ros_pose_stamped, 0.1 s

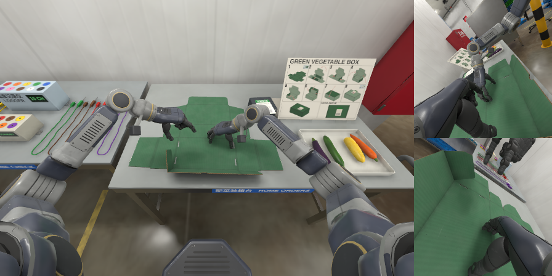R 557 -64 16, 1 1 -100, 34 94 1, 88, tips 15 -4 125, 21 96 126, 3 101 125, -12 100 122, -28 100 105. L 506 94 141, 6 -24 -97, -25 94 -25, 54, tips 15 1 124, 15 -93 127, 6 -43 74, -10 -40 66, -21 -39 59. Base. Head 0 50. Camera 108 1 590, 64 0 -77, 0 -100 0
right_pose: {position: {x: 0.5569, y: -0.0643, z: 0.0161}, orientation: {x: 0.173, y: 0.985, z: 0.004, w: 0.004}}
right_gripper: {position: 0.0878}
right_thumb: {thumb_x: 0.0154, thumb_y: -0.0042, thumb_z: 0.1250}
right_index: {index_x: 0.0208, index_y: 0.0964, index_z: 0.1259}
right_middle: {middle_x: 0.0030, middle_y: 0.1007, middle_z: 0.1245}
right_ring: {ring_x: -0.0124, ring_y: 0.1002, ring_z: 0.1217}
right_little: {little_x: -0.0282, little_y: 0.1000, little_z: 0.1046}
left_pose: {position: {x: 0.5059, y: 0.0945, z: 0.1408}, orientation: {x: -0.127, y: 0.984, z: -0.126, w: 0.016}}
left_gripper: {position: 0.0538}
left_thumb: {thumb_x: 0.0148, thumb_y: 0.0008, thumb_z: 0.1242}
left_index: {index_x: 0.0149, index_y: -0.0927, index_z: 0.1265}
left_middle: {middle_x: 0.0062, middle_y: -0.0435, middle_z: 0.0745}
left_ring: {ring_x: -0.0100, ring_y: -0.0402, ring_z: 0.0659}
left_little: {little_x: -0.0212, little_y: -0.0394, little_z: 0.0595}
base: {forward: 0.0000, left: 0.0000, turn_left: 0.000}
head: {pan: 0.000, tilt: 0.871}

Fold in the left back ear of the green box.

right_pose: {position: {x: 0.5552, y: -0.0661, z: 0.0056}, orientation: {x: 0.172, y: 0.985, z: 0.001, w: -0.001}}
right_gripper: {position: 0.0729}
right_thumb: {thumb_x: 0.0154, thumb_y: -0.0008, thumb_z: 0.1250}
right_index: {index_x: 0.0218, index_y: 0.0965, index_z: 0.1259}
right_middle: {middle_x: 0.0040, middle_y: 0.0981, middle_z: 0.1256}
right_ring: {ring_x: -0.0125, ring_y: 0.1000, ring_z: 0.1217}
right_little: {little_x: -0.0282, little_y: 0.1004, little_z: 0.1046}
left_pose: {position: {x: 0.5388, y: 0.1171, z: 0.1338}, orientation: {x: -0.158, y: 0.981, z: -0.112, w: 0.016}}
left_gripper: {position: 0.0400}
left_thumb: {thumb_x: 0.0154, thumb_y: -0.0120, thumb_z: 0.1120}
left_index: {index_x: 0.0149, index_y: -0.0854, index_z: 0.1187}
left_middle: {middle_x: 0.0062, middle_y: -0.0435, middle_z: 0.0748}
left_little: {little_x: -0.0210, little_y: -0.0394, little_z: 0.0596}
base: {forward: -0.0001, left: -0.0001, turn_left: 0.000}
head: {pan: 0.000, tilt: 0.869}
